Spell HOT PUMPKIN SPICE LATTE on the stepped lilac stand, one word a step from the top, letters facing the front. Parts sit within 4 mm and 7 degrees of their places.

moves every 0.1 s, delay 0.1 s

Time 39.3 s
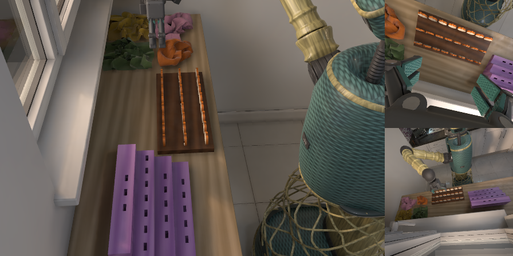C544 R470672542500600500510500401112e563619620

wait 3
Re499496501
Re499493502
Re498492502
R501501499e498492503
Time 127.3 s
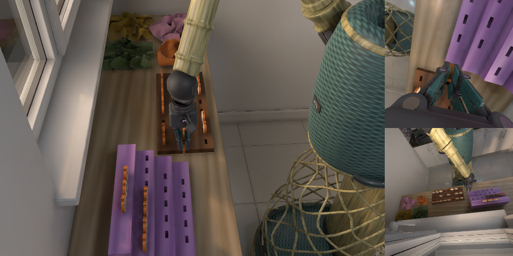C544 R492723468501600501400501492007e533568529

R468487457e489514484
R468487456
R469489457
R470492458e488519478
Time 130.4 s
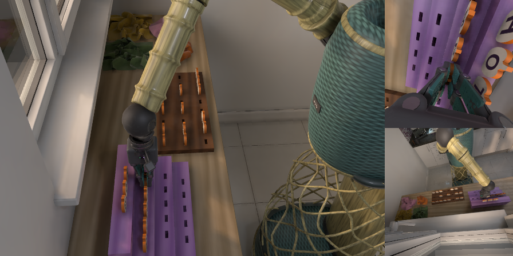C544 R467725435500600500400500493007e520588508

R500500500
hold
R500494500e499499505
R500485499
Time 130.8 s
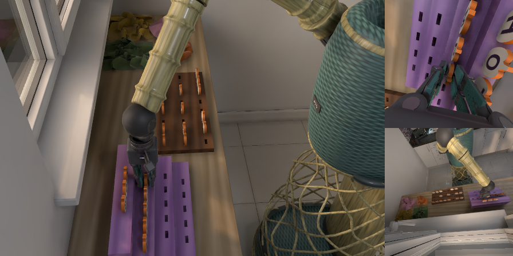C544 R467725435500600500400500493021e520588508

R501476500
R502468501
R506471509e510482516
R513480523e510480524
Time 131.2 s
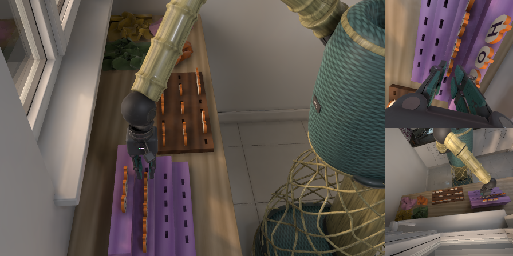C544 R468714435500600500400500493021e523583511

R520493536500500499509
R524500543
R526505545e512482528
R527508544e511484527
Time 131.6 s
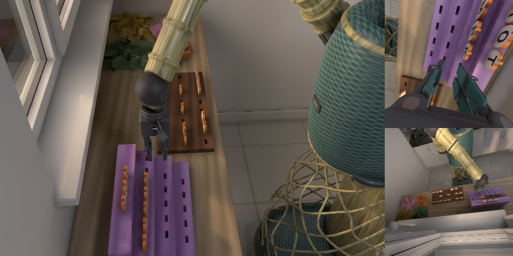C544 R477712451500600500400500493030e528574522

R526510545e511486525
R526510544e512487524
R527510544e511488523
R527509544e512488522
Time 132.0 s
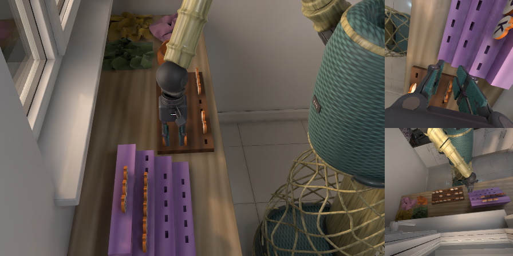C544 R488716470500600499400500493030e534567533

R526509545501499500500e512489521
R526510545
R526510544
R526511544
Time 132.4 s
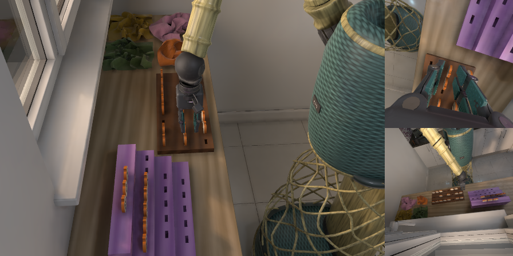C544 R500720490500600500400500492030e539562542

R525513542e506495514
R522516538e502499510
R517518530e498501500
R511518518e495504491
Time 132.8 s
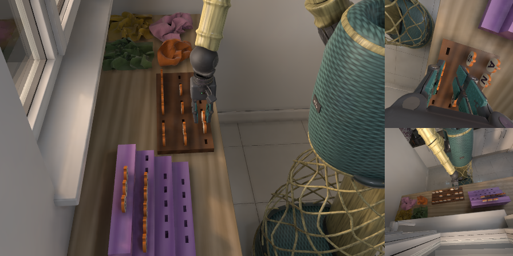C544 R510727507500600500400500492030e542560548

R506513508e494504490
R502507502e496503493
R500502501500500500500e498501496
Re499500498
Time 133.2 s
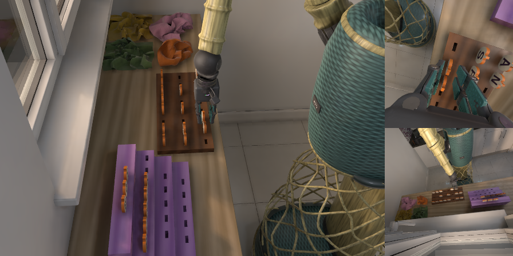C544 R512731511500600500400500492030e540561545

hold
hold
hold
R500509500
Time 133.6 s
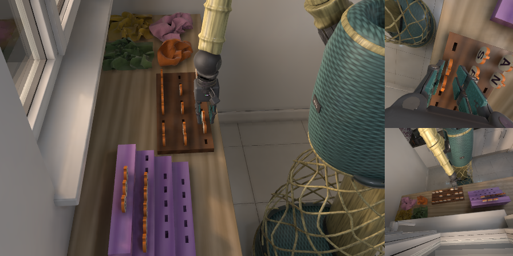C544 R512732511500600500400500492030e540561544

R499518500
R499522499
R499521499
R501516500
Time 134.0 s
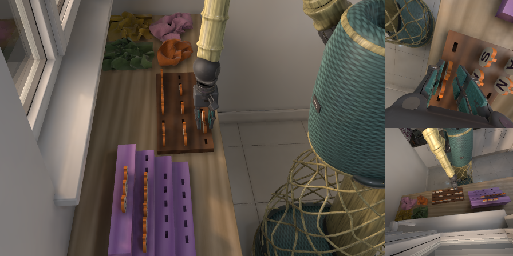C544 R512738510500600500400500492030e536565538

R501510500
hold
hold
hold
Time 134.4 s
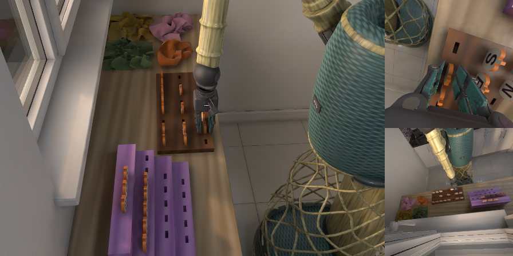C544 R512743510500600500400500492030e532568533

R501500500500500500470
hold
R500500500
hold
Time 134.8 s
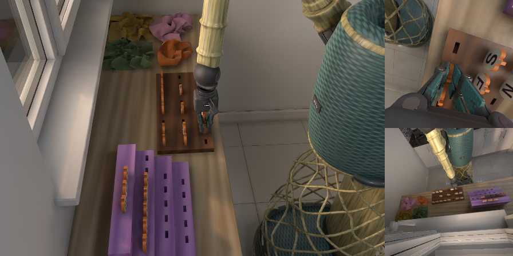C544 R512743510500600500400500492007e532568532

hold
hold
R500496500
R500489500
R497478495e513488524
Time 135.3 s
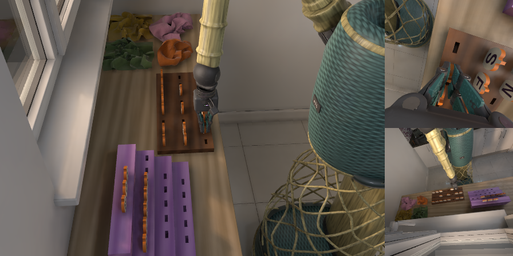C544 R512742511500600500400500492007e533568533

R492468488e517485531
R484466478e513489528
R476472466e504497516
R470479458e495505503
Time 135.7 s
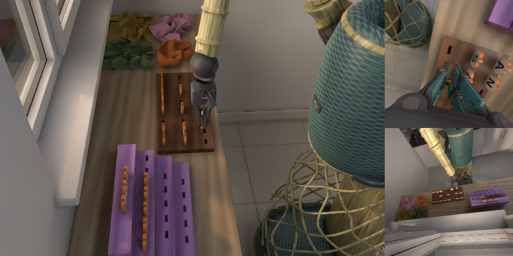C544 R509730506500600500400500492007e539562543

R468485456e490509493
R468487455e487511488
R468488455e487512484
R468489455e486513482
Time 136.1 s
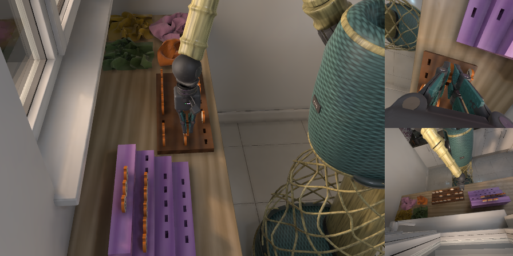C544 R495723487500600501400500492007e536565542

R468490455e486514481
R468490455e486515479
R468490455e487516477
R468492456500501501500e487517476
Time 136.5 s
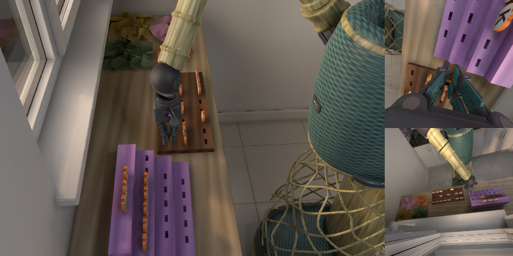C544 R481718468501600500400501492007e529571534

R470497458
R475503466
R484509477
R492511489
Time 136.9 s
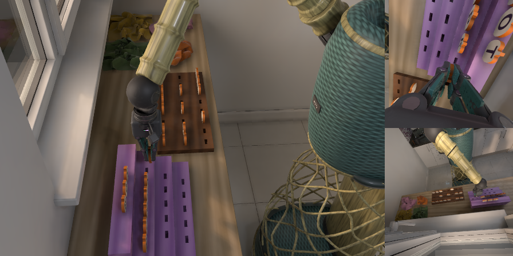C544 R468716451501600501400501493007e523579523

R497508497
R500504500
R501502500
hold
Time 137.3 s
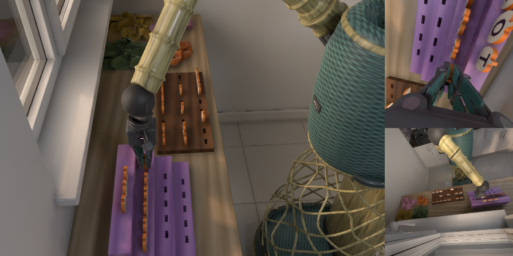C544 R466720448500600500400500493007e521582519

hold
hold
R500501500
R501502500
R501502500
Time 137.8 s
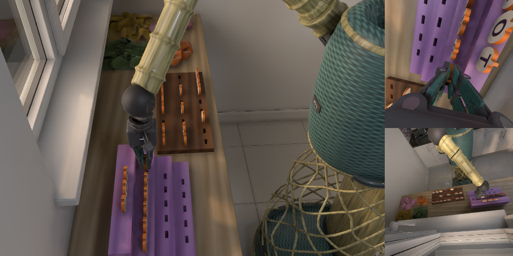C544 R466720448500600500400500493007e521583519

R501502500
R501503499
R501504499
R500505500
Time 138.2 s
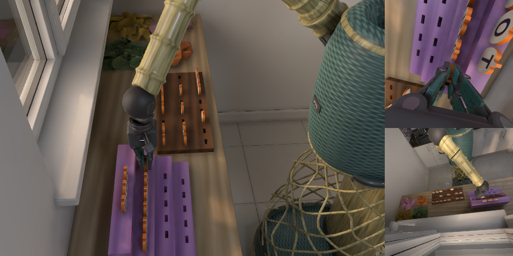C544 R466722448500600500400500493007e521583518

R500505501
R500505500
R500505500e496505503
R500505500e496505503
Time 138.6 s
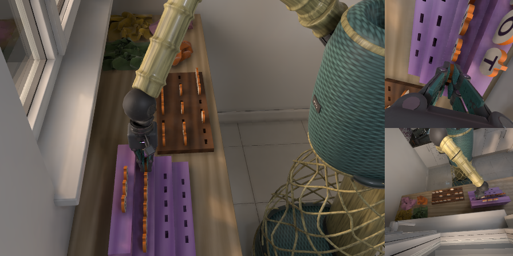C544 R466724448500600500400500493007e521584518

R501505500e497503501
R501504500e498502499
Re499501499
hold
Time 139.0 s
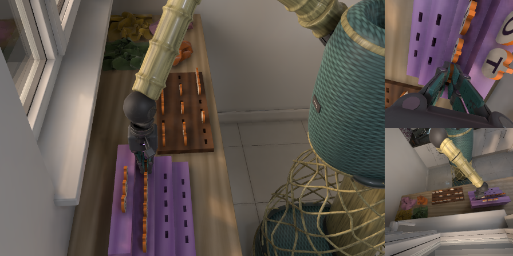C544 R466726448500600500400500493007e519585518

hold
R500501500500500499514
hold
R501501500500500500500
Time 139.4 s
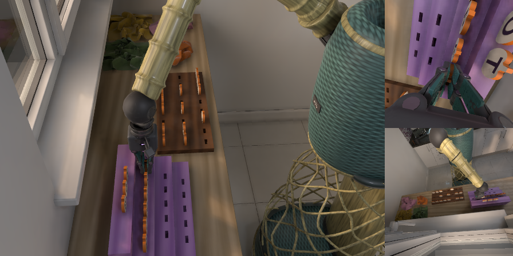C544 R466726448500600500400500493012e519586519

hold
R500494499
R500485499
R501475504
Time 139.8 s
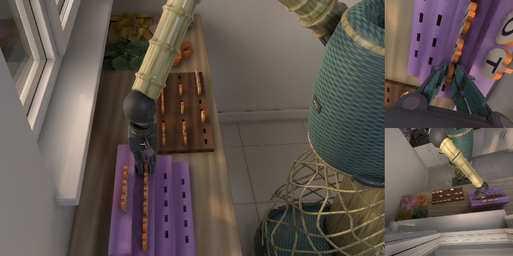C544 R466724447500600500400500493021e519585519

R502468511
R503472524500500500509e511481526
R505486540e508485535
R507501551e506489538
